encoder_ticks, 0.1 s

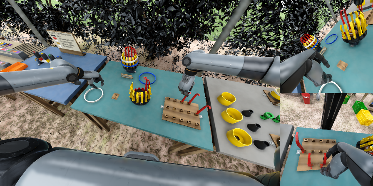R joints 84 65 -91 100 108 -83 -87, 534 -262 142, 19 -44 -88, -70 56 -44, 11, tips 17 27 124, 25 65 125, 6 43 75, -13 40 66. L joints 36 103 -54 124 91 -30 1, 512 331 153, -1 0 -100, -84 55 0, 10, tips 17 -27 124, 25 -65 125, 6 -44 75, -13 -40 66. Torso joints 680. Base. Camera 124 8 620, 61 7 -79, 11 -99 0
3003,2791,1014,3182,3272,1106,1055,11,17,27,124,25,65,125,6,43,75,-13,40,66,2461,3221,1433,3459,3089,1704,2057,10,17,-27,124,25,-65,125,6,-44,75,-13,-40,66,680,0,0,2048

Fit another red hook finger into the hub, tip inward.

3003,2791,1014,3182,3272,1106,1055,9,17,31,124,25,62,125,6,43,75,-13,41,66,2461,3221,1433,3459,3089,1704,2057,10,17,-27,124,25,-65,125,6,-44,74,-13,-40,66,680,0,0,2048
